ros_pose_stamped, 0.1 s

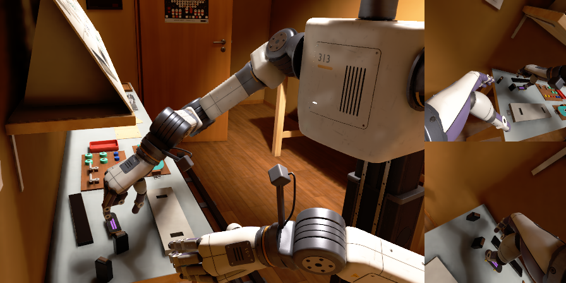R 544 -206 908, 7 -20 -98, 99 11 5, 30, tips 15 16 124, 15 78 125, 6 43 74, -10 40 66, -21 39 59. L 463 25 957, -15 -87 -47, -99 12 11, 96, tips 15 12 123, 21 -106 124, 4 -106 125, -13 -107 122, -28 -104 102. Base. Camera 735 486 1347, -49 -80 -36, -86 51 2
right_pose: {position: {x: 0.5443, y: -0.2064, z: 0.9078}, orientation: {x: 0.666, y: 0.738, z: -0.051, w: 0.096}}
right_gripper: {position: 0.0299}
right_thumb: {thumb_x: 0.0150, thumb_y: 0.0156, thumb_z: 0.1242}
right_index: {index_x: 0.0150, index_y: 0.0776, index_z: 0.1250}
right_middle: {middle_x: 0.0063, middle_y: 0.0434, middle_z: 0.0741}
right_ring: {ring_x: -0.0099, ring_y: 0.0402, ring_z: 0.0659}
right_little: {little_x: -0.0213, little_y: 0.0390, little_z: 0.0595}
left_pose: {position: {x: 0.4628, y: 0.0253, z: 0.9565}, orientation: {x: 0.589, y: -0.623, z: 0.306, w: 0.414}}
left_gripper: {position: 0.0960}
left_thumb: {thumb_x: 0.0150, thumb_y: 0.0120, thumb_z: 0.1231}
left_index: {index_x: 0.0211, index_y: -0.1056, index_z: 0.1242}
left_middle: {middle_x: 0.0040, middle_y: -0.1062, middle_z: 0.1253}
left_ring: {ring_x: -0.0126, ring_y: -0.1069, ring_z: 0.1215}
left_little: {little_x: -0.0281, little_y: -0.1044, little_z: 0.1022}
base: {forward: 0.0000, left: 0.0000, turn_left: 0.000}

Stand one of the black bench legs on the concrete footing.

right_pose: {position: {x: 0.5480, y: -0.2061, z: 0.8892}, orientation: {x: 0.650, y: 0.743, z: -0.101, w: 0.125}}
right_gripper: {position: 0.0298}
right_thumb: {thumb_x: 0.0144, thumb_y: 0.0153, thumb_z: 0.1243}
right_index: {index_x: 0.0148, index_y: 0.0777, index_z: 0.1249}
right_middle: {middle_x: 0.0063, middle_y: 0.0435, middle_z: 0.0744}
right_ring: {ring_x: -0.0099, ring_y: 0.0402, ring_z: 0.0662}
right_little: {little_x: -0.0206, little_y: 0.0386, little_z: 0.0595}
left_pose: {position: {x: 0.4627, y: 0.0254, z: 0.9566}, orientation: {x: 0.589, y: -0.623, z: 0.306, w: 0.414}}
base: {forward: 0.0000, left: -0.0001, turn_left: 0.000}
